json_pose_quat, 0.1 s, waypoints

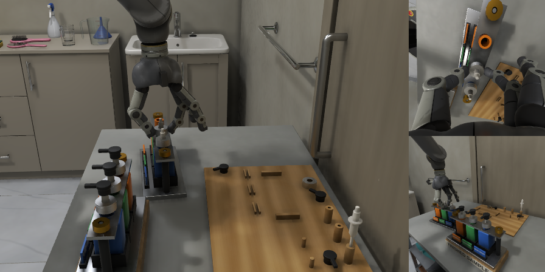R 440 352 130, 3 2 -100, 83 56 4, 29, tips 0 -28 176, 30 95 176, 0 24 178, -30 95 176. Camera 748 -539 537, -20 89 -42, 98 22 0
{"arm": {"position": [0.440, 0.352, 0.130], "rotation": [0.010, 0.467, 0.884, 0.015], "gripper": 0.029, "thumb": [0.000, -0.028, 0.176], "index": [0.030, 0.095, 0.176], "middle": [0.000, 0.024, 0.178], "ring": [-0.030, 0.095, 0.176]}}

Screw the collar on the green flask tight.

{"arm": {"position": [0.439, 0.353, 0.138], "rotation": [0.010, 0.466, 0.885, 0.015], "gripper": 0.042, "thumb": [0.000, -0.035, 0.176], "index": [0.030, 0.112, 0.167], "middle": [0.000, 0.032, 0.178], "ring": [-0.030, 0.111, 0.167]}}
